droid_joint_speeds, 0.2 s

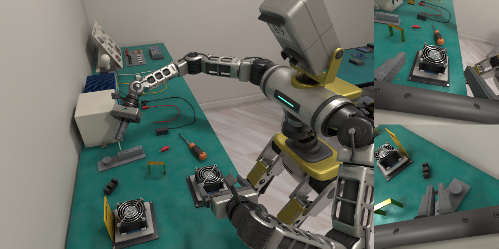R joints 90 50 -99 66 -42 39 -56, 653 -249 122, 56 62 -56, 74 -67 0, 8. L joints 30 33 -11 103 -73 92 -55, 408 119 137, -11 -92 -37, -99 13 0, 110. Torso joints 368. Base. Camera 649 517 694, -28 -76 -59, -93 37 -3

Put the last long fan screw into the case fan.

[0.24, 0.29, -0.11, 0.81, -0.21, -0.04, 0.32, 1.00, 0.00, 0.00, 0.00, 0.00, 0.00, 0.00, 0.00, 0.00, 0.000, 0.000, 0.000, 0.00]
